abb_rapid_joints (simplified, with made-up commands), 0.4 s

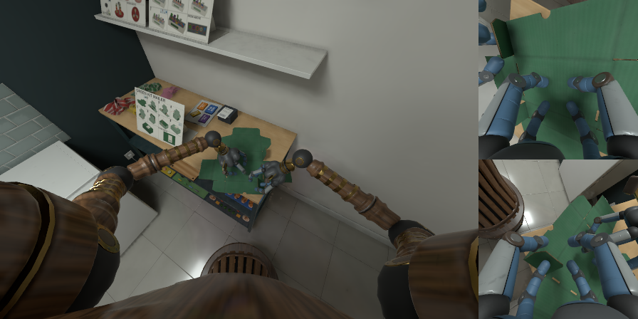R joints 69 49 -107 116 72 -67 45, 508 -57 81, -3 60 -80, 100 5 -1, 60, tips 0 -40 179, 40 0 179, 0 40 179, -40 0 178. L joints 50 53 -100 99 69 -66 4, 613 48 33, 0 -45 -89, -71 63 -32, 59, tips 0 39 178, 39 0 179, 0 -40 179, -40 -1 179. Torso joints 505. Base. Head 5 55. Camera 105 5 858, 57 5 -82, 9 -100 0
T_ROB_R: MoveAbsJ [68.9,48.9,-107.4,116.1,71.8,-67.5,45.1], v10, fine, tool0;
T_ROB_R: g_MoveTo 59.9;
T_ROB_R: Set_thumb [0.0,-40.0,178.8];
T_ROB_R: Set_index [39.5,0.0,178.7];
T_ROB_R: Set_middle [0.0,39.5,178.7];
T_ROB_R: Set_ring [-39.8,0.4,178.5];
T_ROB_L: MoveAbsJ [50.1,53.1,-99.9,99.0,69.4,-66.4,4.4], v10, fine, tool0;
T_ROB_L: g_MoveTo 58.7;
T_ROB_L: Set_thumb [0.0,38.5,178.1];
T_ROB_L: Set_index [39.3,0.0,178.9];
T_ROB_L: Set_middle [0.0,-39.8,178.8];
T_ROB_L: Set_ring [-39.8,-0.7,178.7];
Set_torso [504.7];
Set_base [0.0,0.0,0.0];
Set_head [4.9,55.0];

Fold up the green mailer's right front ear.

T_ROB_R: MoveAbsJ [63.7,48.1,-107.7,115.9,64.6,-68.9,51.7], v100, fine, tool0;
T_ROB_R: g_MoveTo 59.6;
T_ROB_R: Set_thumb [0.0,-40.1,178.8];
T_ROB_R: Set_index [39.3,0.0,179.0];
T_ROB_R: Set_middle [0.0,39.3,179.0];
T_ROB_R: Set_ring [-37.5,-0.6,178.8];
T_ROB_L: MoveAbsJ [50.6,52.1,-100.4,98.3,69.1,-65.2,3.3], v20, fine, tool0;
T_ROB_L: g_MoveTo 72.3;
T_ROB_L: Set_thumb [0.0,52.0,182.9];
T_ROB_L: Set_index [39.9,0.0,178.5];
T_ROB_L: Set_middle [0.0,-39.9,178.5];
T_ROB_L: Set_ring [-56.8,2.3,182.8];
Set_torso [503.8];
